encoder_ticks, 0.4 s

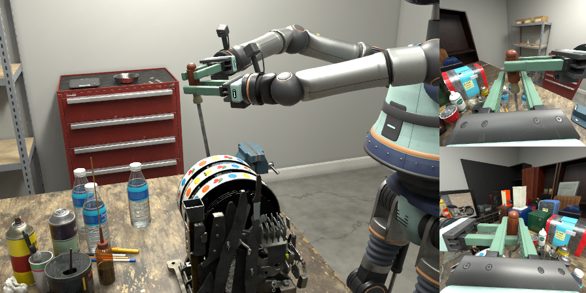R joints 109 11 -115 55 -113 -7 58, 724 52 1331, 72 70 -1, 69 -71 -14, 22. L joints 117 21 -134 61 -121 -23 71, 720 53 1304, 68 -73 -8, -73 -68 6, 35. Torso joints 433. Camera 941 1044 1540, -25 -90 -35, -96 28 -2
3292,2174,744,2676,765,1967,2706,22,3378,2287,527,2738,667,1782,2851,35,433

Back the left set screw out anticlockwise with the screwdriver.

3292,2085,515,2457,637,1641,3039,0,3289,2202,468,2452,550,1477,3064,0,433
